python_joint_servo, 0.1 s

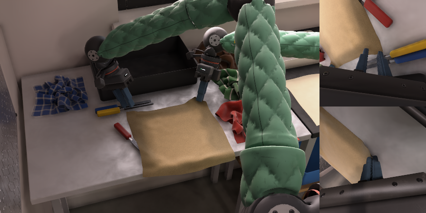R joints 93 4 -95 76 -57 79 11, 727 279 23, -42 28 -87, 72 -48 -50, 2. L joints 121 -7 125 96 53 86 78, 686 535 52, -24 -38 -89, 49 75 -45, 22. Torso joints 549. Camera -356 519 943, 75 -7 -66, -9 -100 0
right.servo_j([1.621, 0.070, -1.652, 1.329, -1.000, 1.377, 0.198])
right.gripper.move(0.002)
left.servo_j([2.108, -0.128, 2.185, 1.678, 0.922, 1.506, 1.359])
left.gripper.move(0.022)
torso.move(0.549)

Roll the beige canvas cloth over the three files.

right.servo_j([1.621, 0.071, -1.652, 1.331, -1.000, 1.377, 0.200])
right.gripper.move(0.001)
left.servo_j([2.119, -0.135, 2.186, 1.690, 0.907, 1.483, 1.288])
left.gripper.move(0.038)
